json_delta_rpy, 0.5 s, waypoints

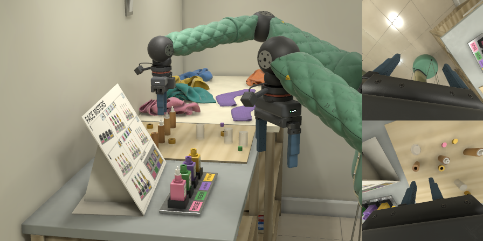R 794 -174 149, 0 0 -100, -2 -100 0, 32. L 395 517 236, 0 0 -100, 57 -82 0, 110. Camera 371 1767 642, 18 -95 -26, -98 -18 -1

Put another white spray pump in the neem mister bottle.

{"right": {"position": {"x": 24.1, "y": -80.0, "z": -20.9}, "rotation": {"roll": -0.1, "pitch": 0.0, "yaw": -0.1}}, "left": {"position": {"x": -0.2, "y": -0.1, "z": 0.0}}}
